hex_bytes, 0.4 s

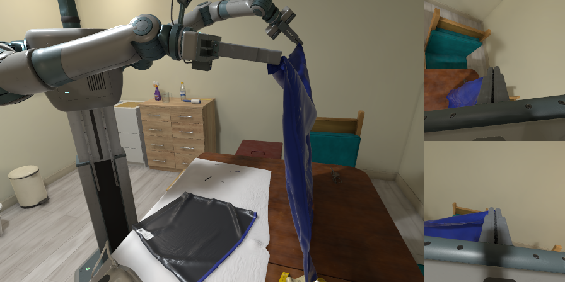R 119 23 489, 96 17 -20, -21 0 -98, 2. L 407 0 1208, 76 59 28, 65 -72 -23, 2. Camera 1446, -1 36 93, 100 4 0

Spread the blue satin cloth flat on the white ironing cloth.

44879259C9146DE79EFFF7FB37880E8898B77D5FF4
